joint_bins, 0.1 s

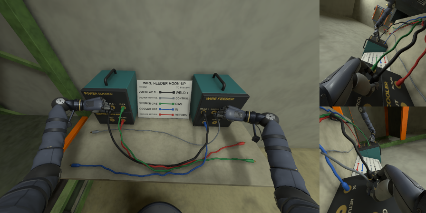R joints 20 38 9 79 102 -78 -109, 583 -349 157, 67 34 -66, -3 90 43, 6, tips 16 31 124, 17 60 125, 7 45 63, -10 43 56, -22 42 51. L joints 34 33 3 73 93 -89 -96, 604 306 180, 49 -39 -78, 4 91 -42, 9, tips 16 -29 124, 15 -62 125, 6 -45 62, -10 -43 56, -22 -41 51. Torso joints 718. Base. Head 0 42. Camera 134 0 636, 74 0 -67, 0 -100 0

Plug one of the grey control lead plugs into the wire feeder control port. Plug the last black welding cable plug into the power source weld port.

129 128 127 126 128 128 128 0 128 128 128 128 128 128 128 128 128 128 128 128 128 128 128 129 128 127 126 128 128 127 0 128 128 128 128 128 128 128 128 128 128 128 128 128 128 128 128 128 128 128 128 128
